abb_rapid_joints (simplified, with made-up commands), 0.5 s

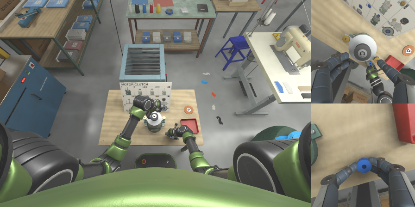R joints -4 -11 67 49 -53 78, 327 -136 759, 0 0 -100, -25 -97 0, 23, tips 0 -20 144, 12 20 146, -12 22 146. L joints -26 -5 108 22 -70 145, 429 7 1020, 0 0 -100, 51 -86 0, 66, tips 0 42 145, 12 -41 147, -12 -41 147. Torso joints 838. Base. Head 0 63. Camera 95 0 1824, 45 0 -89, 0 -100 0
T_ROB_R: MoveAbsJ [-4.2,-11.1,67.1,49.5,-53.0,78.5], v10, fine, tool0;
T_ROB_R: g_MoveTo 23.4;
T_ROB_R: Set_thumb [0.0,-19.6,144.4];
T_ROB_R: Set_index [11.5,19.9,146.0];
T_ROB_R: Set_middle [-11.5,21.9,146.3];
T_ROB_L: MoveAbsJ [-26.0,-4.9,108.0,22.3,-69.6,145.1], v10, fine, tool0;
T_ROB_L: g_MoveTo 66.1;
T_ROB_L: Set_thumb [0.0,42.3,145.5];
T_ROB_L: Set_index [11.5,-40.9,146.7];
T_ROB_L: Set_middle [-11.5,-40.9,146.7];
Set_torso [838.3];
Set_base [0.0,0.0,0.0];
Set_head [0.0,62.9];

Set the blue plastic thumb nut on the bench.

T_ROB_R: MoveAbsJ [-4.2,-11.1,67.0,49.6,-52.7,78.8], v10, fine, tool0;
T_ROB_R: g_MoveTo 9.9;
T_ROB_R: Set_thumb [0.0,-18.8,144.6];
T_ROB_R: Set_index [11.5,18.8,146.0];
T_ROB_R: Set_middle [-11.5,21.8,147.2];
T_ROB_L: MoveAbsJ [-26.2,-5.3,104.7,22.7,-65.8,143.5], v30, fine, tool0;
T_ROB_L: Set_thumb [0.0,42.4,145.7];
T_ROB_L: Set_index [11.5,-41.3,146.9];
T_ROB_L: Set_middle [-11.5,-41.3,146.9];
Set_base [0.2,-0.2,0.0];
